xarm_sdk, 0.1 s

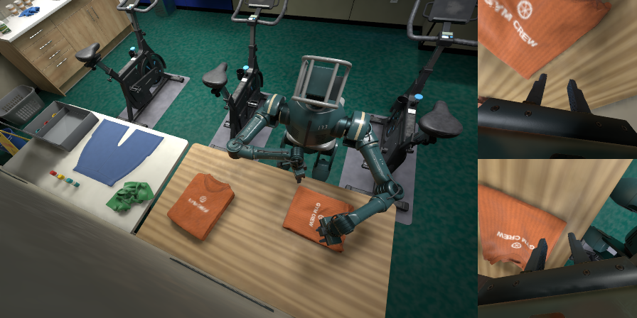R 301 15 962, 4 12 -99, -83 -55 -10, 39. L 553 199 965, 8 -23 -97, 84 54 -6, 39. Base. Camera 869 80 2079, -43 -32 -85, -41 90 -13
right.set_servo_cartesian([300.8, 15.1, 961.8, -174.4, 4.5, -55.7])
right.set_gripper_position(303)
left.set_servo_cartesian([553.4, 199.3, 965.3, -176.3, 13.8, 123.5])
left.set_gripper_position(301)
base.move(0.0, 0.0, 0.0)

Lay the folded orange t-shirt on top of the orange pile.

right.set_servo_cartesian([298.0, -21.0, 961.9, -178.2, 2.1, -61.4])
left.set_servo_cartesian([554.5, 182.4, 966.2, -176.7, 14.0, 119.4])
